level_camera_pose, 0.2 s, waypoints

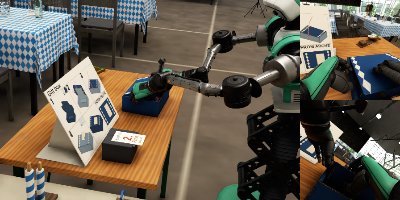R 78 696 1721, -61 78 15, -75 -63 19, 40, tips 15 19 124, 21 74 126, 4 74 125, -13 72 122, -27 71 109. L 23 720 1658, 13 79 60, 99 -6 -13, 29, tips 16 -25 124, 21 -69 126, 4 -69 125, -13 -70 122, -27 -72 110. Base. Camera 811, 3 40 91, 100 -8 0
R519674680439578515425437519040t500500500i500500500m500500500r500500500l500500500 L506680665513579560599494487029t500500500i500500500m500500500r500500500l500500500 B500500500

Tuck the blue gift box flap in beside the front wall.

R519676681436575516427434519037t500503500i500499500 L506682665513579560599494486032t491503500i501500500l500501500
